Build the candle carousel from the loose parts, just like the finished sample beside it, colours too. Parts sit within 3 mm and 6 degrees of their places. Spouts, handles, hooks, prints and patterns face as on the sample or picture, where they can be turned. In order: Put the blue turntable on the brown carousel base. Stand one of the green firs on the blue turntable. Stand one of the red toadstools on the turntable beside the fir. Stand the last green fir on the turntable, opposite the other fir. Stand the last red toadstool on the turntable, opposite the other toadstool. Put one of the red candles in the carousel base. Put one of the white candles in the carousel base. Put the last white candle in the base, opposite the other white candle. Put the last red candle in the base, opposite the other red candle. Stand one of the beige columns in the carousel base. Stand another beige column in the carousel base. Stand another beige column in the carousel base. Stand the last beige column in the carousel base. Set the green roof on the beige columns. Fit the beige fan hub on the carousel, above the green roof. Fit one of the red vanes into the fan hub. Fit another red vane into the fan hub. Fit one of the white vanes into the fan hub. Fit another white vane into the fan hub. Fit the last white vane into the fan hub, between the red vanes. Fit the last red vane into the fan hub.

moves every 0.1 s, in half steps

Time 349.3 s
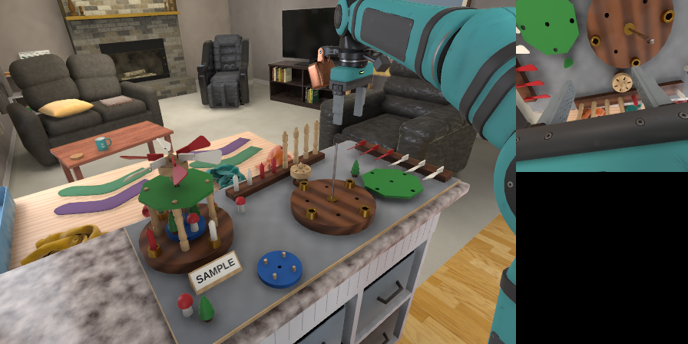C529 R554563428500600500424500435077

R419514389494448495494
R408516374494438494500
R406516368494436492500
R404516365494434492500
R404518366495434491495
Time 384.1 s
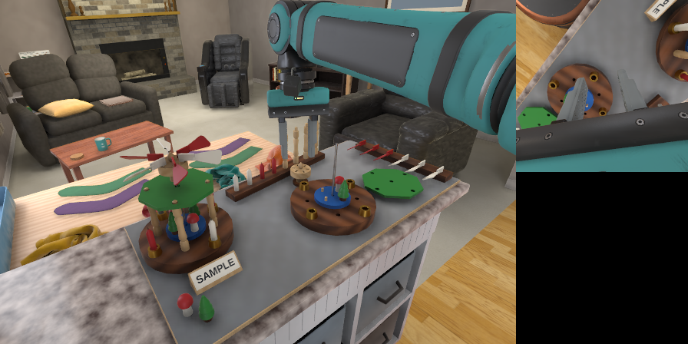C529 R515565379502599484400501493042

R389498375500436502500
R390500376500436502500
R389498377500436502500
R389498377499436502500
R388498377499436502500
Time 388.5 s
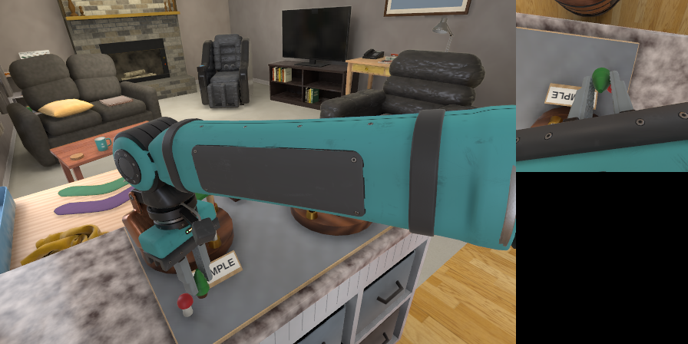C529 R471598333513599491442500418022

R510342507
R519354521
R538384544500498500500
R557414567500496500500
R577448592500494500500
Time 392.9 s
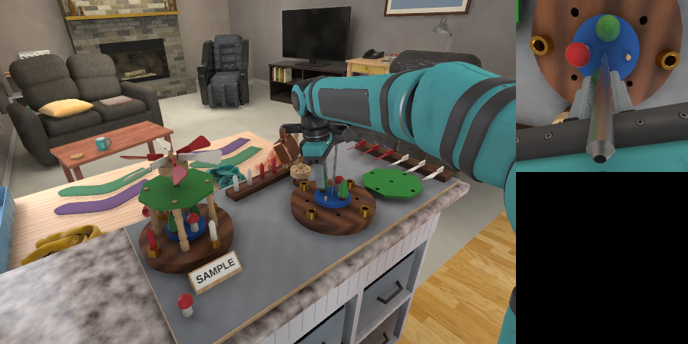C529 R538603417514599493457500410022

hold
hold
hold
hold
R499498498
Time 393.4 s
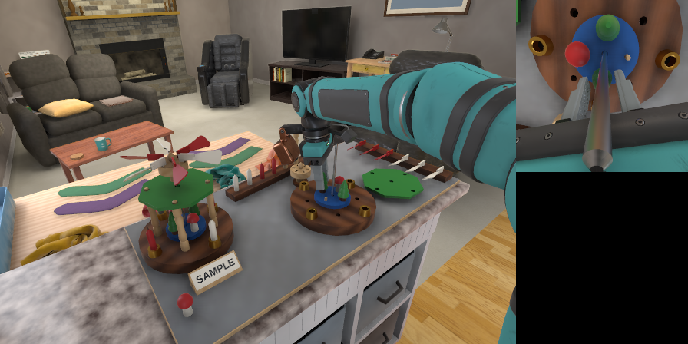C529 R538604416514599493457500410034

hold
hold
R501480497
R501462497
R501436497
R495418494
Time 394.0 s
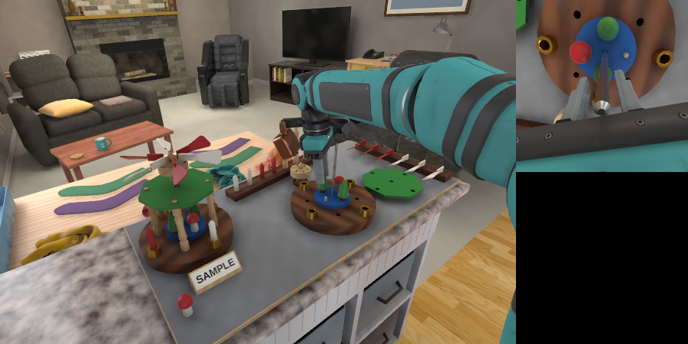C529 R538600416514599493457500410034

R472406469500498500500
R447402439500496500500
R425400416500494500500
R417400406500494500503
R415400405500494500500
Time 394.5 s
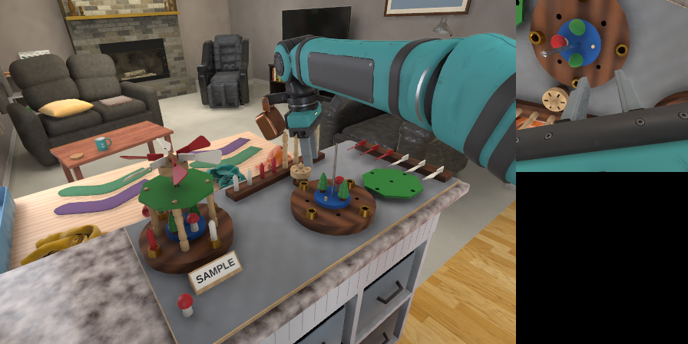C529 R528581406514599494459500409035

R413404403
R410412399500494500500
R407424399500494500500
R403442393500494500500
R399460390498494501504
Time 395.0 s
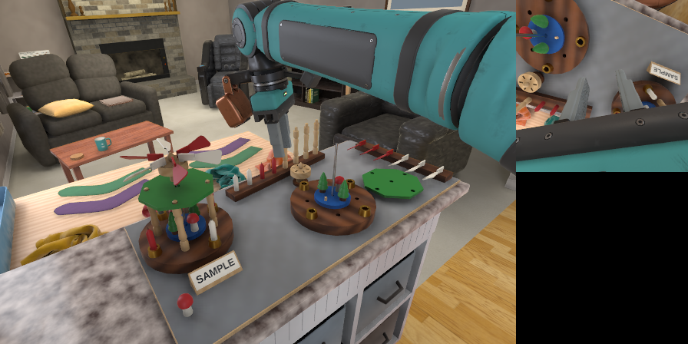C529 R508564385515599495463501407037

R394478385498494501500
R392490381498494501503
R391496381498494501500
R390500381499492503500
R395508385
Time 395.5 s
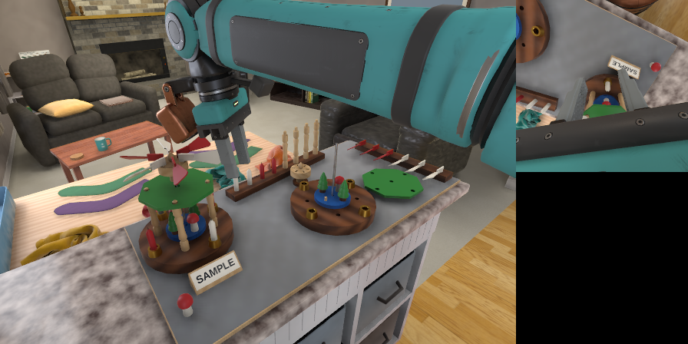C529 R487562362515599495468500405043

R398520389501494502500
R410544401500494500500
R421568412498494501503
R435598428
R447620441
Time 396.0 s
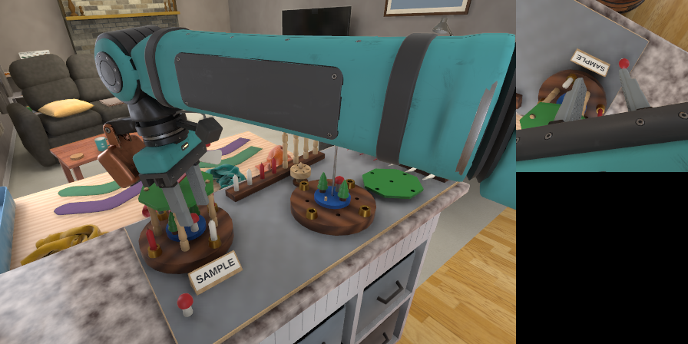C529 R470573344516599496472501404046

R454638449499498502500
R459644454
R465630460501498502500
R472608467
R481578476501498502500
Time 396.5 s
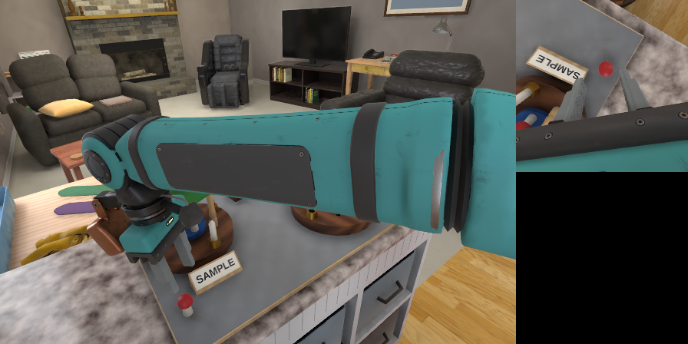C529 R462599336516599496473501404046

R487552483
hold
R498512494
hold
R502500499
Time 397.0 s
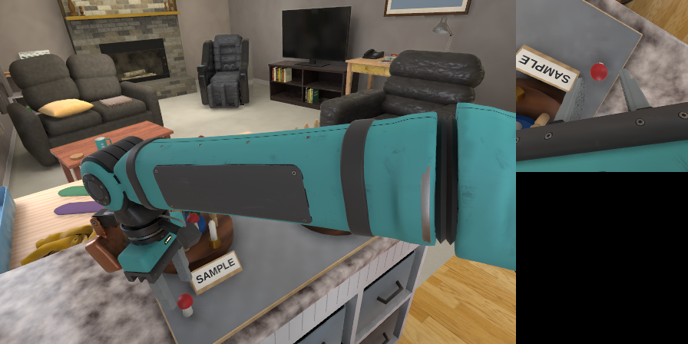C529 R461604334515599496473500404046

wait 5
R502498501
hold
hold
hold
R504506501
R507518504
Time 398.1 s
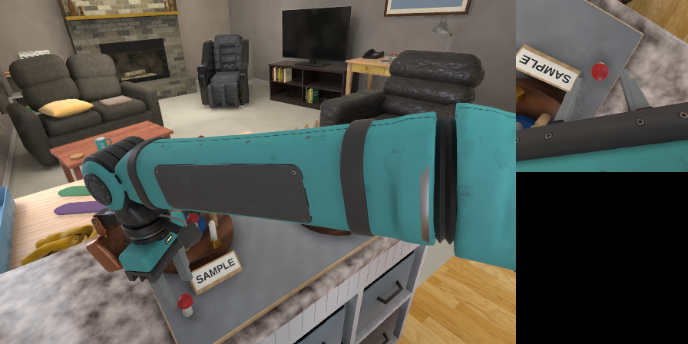C529 R461605335515599496473500404046

R510536506
R507550504
R505550503
R504540501
R502522499
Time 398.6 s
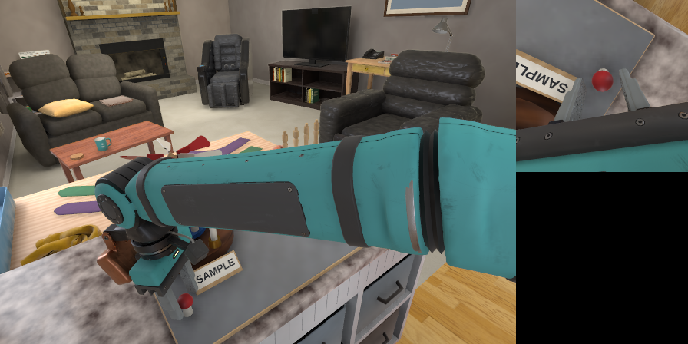C529 R462613336515599496473500404046

hold
hold
R502500499500500500472
hold
hold
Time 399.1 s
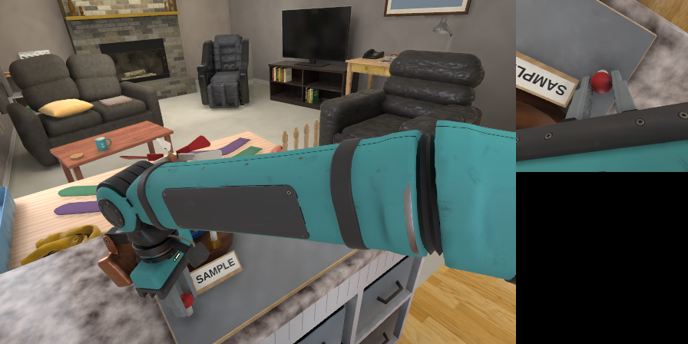C529 R462615336515599496473500404026

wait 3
R502494499
R502488499
R502480499
R504468501500498500500
R515434510500490500500
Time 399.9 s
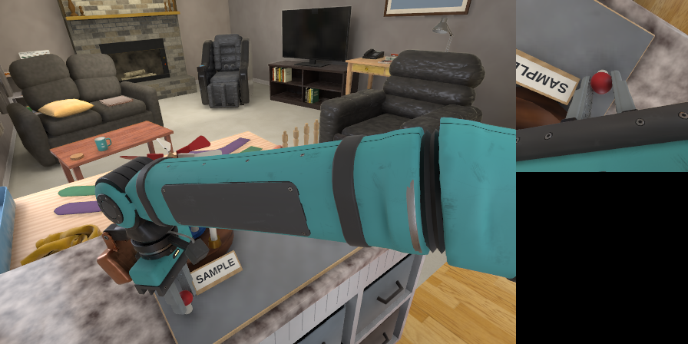C529 R462613336515599496473500404026

R527396522500480500500
R537366532500472500500
R543354535500470500500
R546354538500468498500
R549360544500468498500
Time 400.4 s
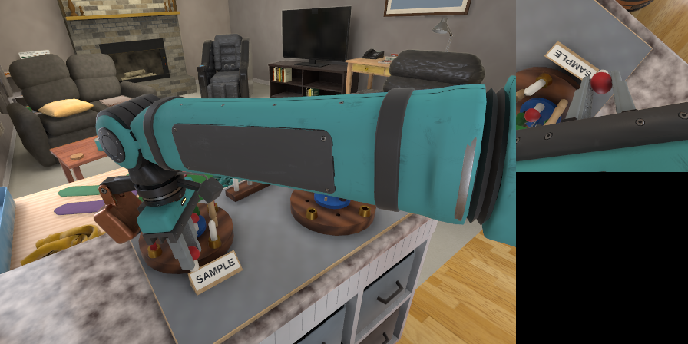C529 R468589341515599498490500400026

R559378552500468498500
R571400562500468500500
R587432577500468500500
R601458588502468500500
R611480597502468498500
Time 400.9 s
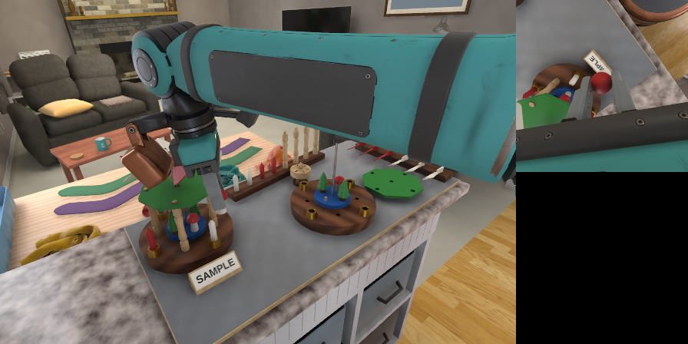C529 R480571353515599501510499401026

R616490603502468498500
R620496607502468498500
R620498608500468498500
R623498607501468498500
R622500607501468498500
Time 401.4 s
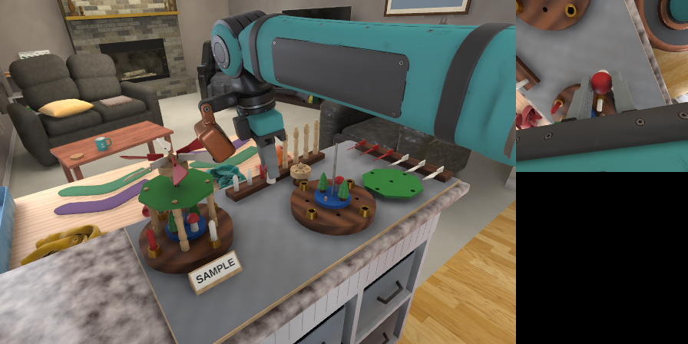C529 R503569373514599504532499405026

R618510604503468499500
R611522598503468499500
R600546588503468499500
R589568580501468498500
R577596567501468498500
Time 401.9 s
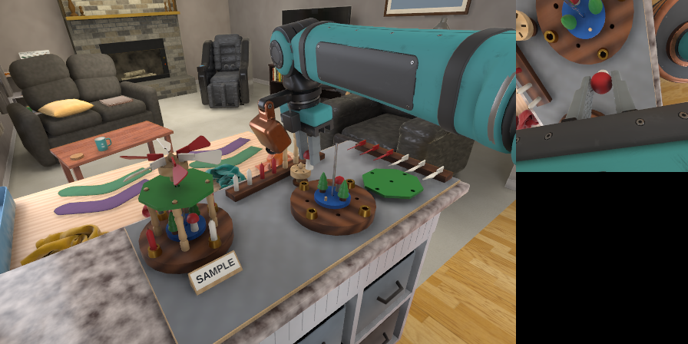C529 R525573393513599508552500415026

R565616558501470498500
R553616547503472500500
R542602537503476500500
R529576524501482498500
R519550514500488500500
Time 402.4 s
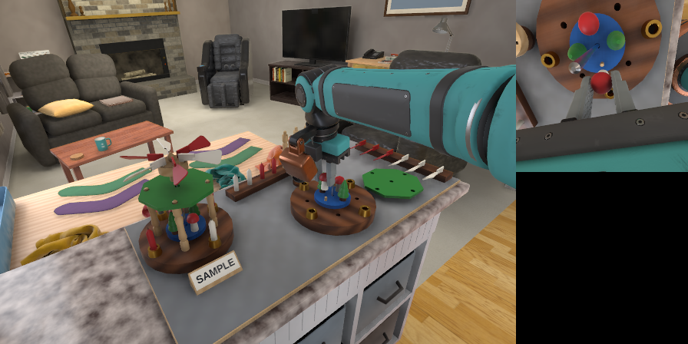C529 R537595404512599511568500427026

R512526508
hold
R501502499
R500500497
hold
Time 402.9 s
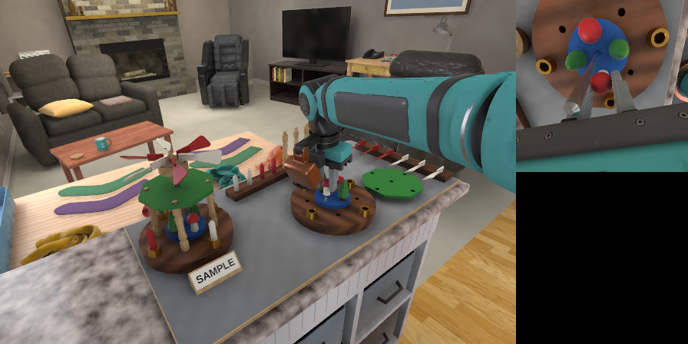C529 R538599405511599511570500429026

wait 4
R499496496
hold
hold
R500498497
hold
hold
R500500497
R501504499
